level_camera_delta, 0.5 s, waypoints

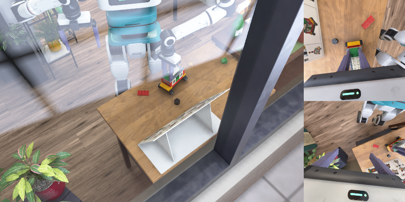R -355 843 945, 0 100 0, 100 0 9, 128. L 31 1101 976, 0 100 0, -76 0 66, 30. Base. Camera 1215, -4 81 59, 100 5 0

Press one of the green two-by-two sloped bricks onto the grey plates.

R500500500 L500500500500500500516 B500500500
